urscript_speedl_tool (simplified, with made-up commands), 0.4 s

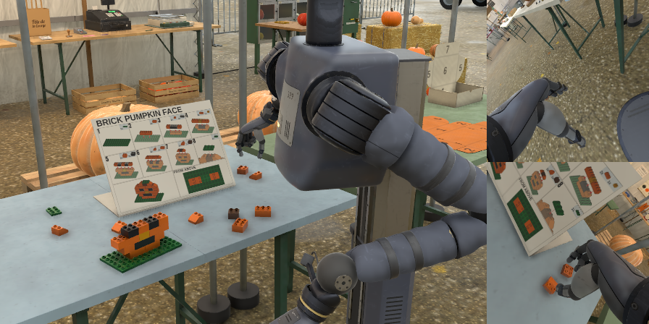R 22 634 1865, -1 100 -1, -94 0 35, 32, tips 15 14 125, 15 79 126, 6 43 74, -10 40 66, -22 39 60. L 70 728 890, 6 100 3, 97 -6 24, 96, tips 15 12 123, 21 -106 124, 4 -106 125, -13 -107 122, -28 -104 102. Base. Camera 1523, 0 34 94, 100 0 0

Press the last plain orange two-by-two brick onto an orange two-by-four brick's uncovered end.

right: speedl(in_tool([-0.091, 0.087, 0.094, 0.00, -0.02, -0.07]), a=5)
right: rq_move(169)
right: set_thumb([0.000, 0.000, 0.000])
right: set_index([0.000, 0.000, 0.000])
right: set_middle([0.000, 0.000, 0.000])
right: set_ring([0.000, 0.000, 0.000])
right: set_little([0.000, 0.000, 0.000])
left: speedl(in_tool([0.000, 0.000, 0.000, 0.00, 0.00, 0.00]), a=5)
left: rq_move(0)
left: set_thumb([0.000, 0.000, 0.000])
left: set_index([0.000, 0.000, 0.000])
left: set_middle([0.000, 0.000, 0.000])
left: set_ring([0.000, 0.000, 0.000])
left: set_little([0.000, 0.000, 0.000])
set_base([0.000, 0.000, 0.000])
